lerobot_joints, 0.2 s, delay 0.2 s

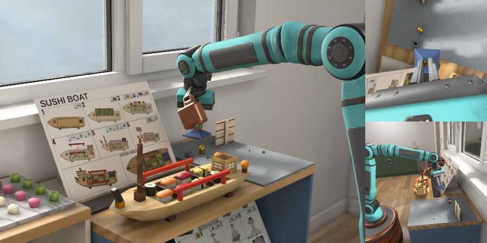R joints 0 12 92 -16 65 -121, 821 -59 142, 19 -25 -95, -81 -59 0, 13. Camera -448 1062 596, 74 -62 -25, -64 -77 2
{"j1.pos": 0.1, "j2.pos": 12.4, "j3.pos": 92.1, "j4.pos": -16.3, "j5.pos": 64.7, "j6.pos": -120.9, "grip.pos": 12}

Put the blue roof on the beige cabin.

{"j1.pos": -3.4, "j2.pos": 2.5, "j3.pos": 102.4, "j4.pos": -18.1, "j5.pos": 68.9, "j6.pos": -105.9, "grip.pos": 7}
